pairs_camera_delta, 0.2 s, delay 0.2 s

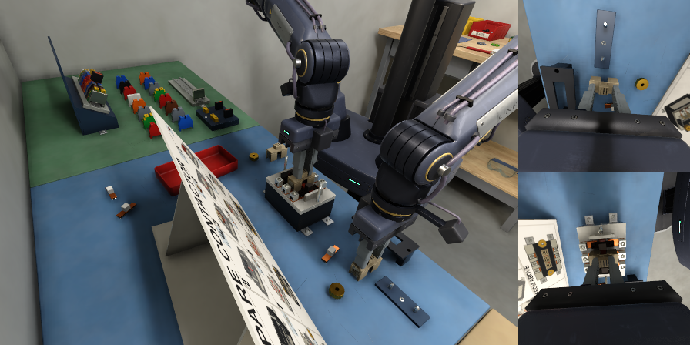R 92 -5 624, -5 79 62, 84 -30 45, 17. L 198 149 535, -5 79 61, -83 31 -46, 31. Camera 479, 5 -79 -61

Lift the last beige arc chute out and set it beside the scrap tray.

R: position x=+0 y=-8 z=-6 grip=-5 | L: position x=+0 y=+0 z=+0 rotation rx=-0.1 ry=+0.0 rz=+0.0
